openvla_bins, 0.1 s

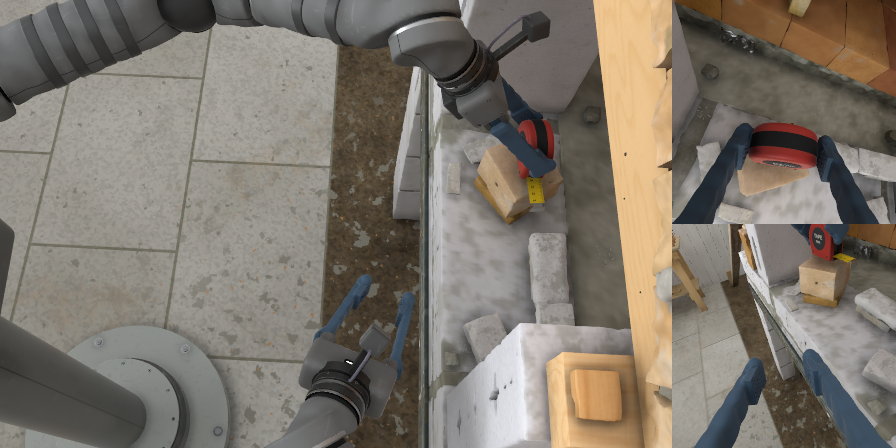R 60 94 861, 34 -54 77, 92 37 -14, 42. L 262 -109 904, 66 43 62, 2 81 -59, 68. Camera 1934, 0 -39 -92

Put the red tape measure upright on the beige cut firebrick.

128 128 128 128 128 128 86 127 129 131 128 128 128 121
